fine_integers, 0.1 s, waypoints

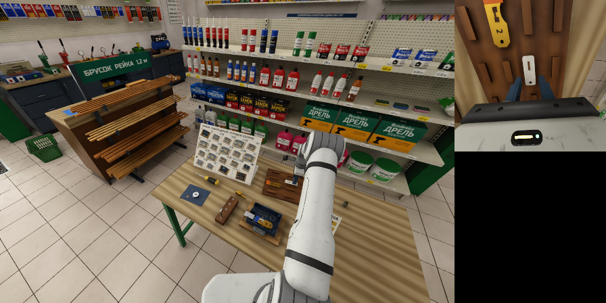R 663 -277 54, 1 0 -100, 93 -37 1, 35. Base. Camera 9 148 824, 77 -2 -64, -3 -100 0
66305,-27694,5357,25937,17568,118,3519,0,0,0

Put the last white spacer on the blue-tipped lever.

66243,-27698,3223,25901,17547,84,3519,47,1,1
